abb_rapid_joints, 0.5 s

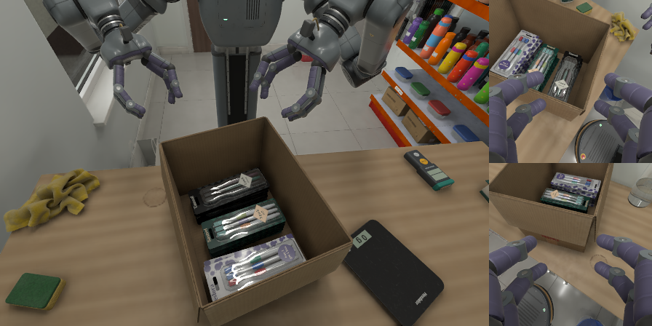R joints -14 51 33 133 -101 81 -102, 515 -258 277, 58 41 -71, 57 -82 -1, 82, tips 22 -55 176, 22 46 176, -22 46 176, -22 -46 176. L joints 39 32 -18 113 -110 93 -97, 588 34 319, 33 -60 -73, -81 -58 11, 83, tips 22 56 176, 22 -46 176, -22 -46 176, -22 46 176. Torso joints 736. Camera 1046 -97 657, -63 8 -77, 11 99 2
T_ROB_R: MoveAbsJ [-14.1,50.5,32.6,132.9,-101.3,80.6,-102.3], vmax, fine, tool0;
T_ROB_R: g_MoveTo 81.9;
T_ROB_R: Set_thumb [22.1,-55.4,176.0];
T_ROB_R: Set_index [22.1,45.7,176.1];
T_ROB_R: Set_middle [-22.1,45.7,176.1];
T_ROB_R: Set_ring [-22.1,-45.7,176.1];
T_ROB_L: MoveAbsJ [38.8,32.2,-17.6,113.2,-110.1,92.7,-97.0], vmax, fine, tool0;
T_ROB_L: g_MoveTo 83.1;
T_ROB_L: Set_thumb [22.1,55.9,176.2];
T_ROB_L: Set_index [22.1,-46.4,176.1];
T_ROB_L: Set_middle [-22.1,-46.4,176.1];
T_ROB_L: Set_ring [-22.1,46.3,176.1];
Set_torso [735.8];

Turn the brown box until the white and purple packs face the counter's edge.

T_ROB_R: MoveAbsJ [1.3,63.1,15.8,129.3,-99.9,78.0,-92.8], vmax, fine, tool0;
T_ROB_R: g_MoveTo 41.5;
T_ROB_R: Set_thumb [22.1,-34.7,176.1];
T_ROB_R: Set_index [22.1,22.3,176.2];
T_ROB_R: Set_middle [-22.1,22.3,176.2];
T_ROB_R: Set_ring [-22.1,-22.3,176.2];
T_ROB_L: MoveAbsJ [44.6,23.1,-27.9,110.5,-116.9,94.6,-84.1], vmax, fine, tool0;
T_ROB_L: g_MoveTo 56.6;
T_ROB_L: Set_thumb [22.1,43.2,175.3];
T_ROB_L: Set_index [22.1,-31.8,174.2];
T_ROB_L: Set_middle [-22.1,-31.8,174.2];
T_ROB_L: Set_ring [-22.1,31.8,174.2];
